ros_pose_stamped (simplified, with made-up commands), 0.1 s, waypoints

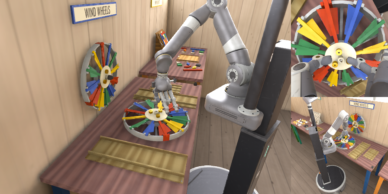R 406 217 918, -3 1 -100, -95 32 3, 41, tips 0 -33 158, 30 124 158, 0 31 160, -30 124 158. Base. Camera -291 1059 1520, 63 -63 -46, -70 -71 2
pose: {position: {x: 0.4057, y: 0.2171, z: 0.9177}, orientation: {x: 0.584, y: -0.811, z: -0.012, w: 0.007}}
gripper: {position: 0.0410}
thumb: {thumb_x: 0.0000, thumb_y: -0.0332, thumb_z: 0.1577}
index: {index_x: 0.0303, index_y: 0.1240, index_z: 0.1575}
middle: {middle_x: 0.0000, middle_y: 0.0312, middle_z: 0.1600}
ring: {ring_x: -0.0303, ring_y: 0.1239, ring_z: 0.1576}
base: {forward: 0.0000, left: 0.0000, turn_left: 0.000}

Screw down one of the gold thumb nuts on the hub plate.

pose: {position: {x: 0.4051, y: 0.2170, z: 0.9192}, orientation: {x: 0.584, y: -0.812, z: -0.012, w: 0.008}}
gripper: {position: 0.0415}
thumb: {thumb_x: 0.0000, thumb_y: -0.0331, thumb_z: 0.1581}
index: {index_x: 0.0303, index_y: 0.1243, index_z: 0.1573}
middle: {middle_x: 0.0000, middle_y: 0.0318, middle_z: 0.1599}
ring: {ring_x: -0.0303, ring_y: 0.1252, ring_z: 0.1572}
base: {forward: -0.0005, left: 0.0000, turn_left: 0.000}
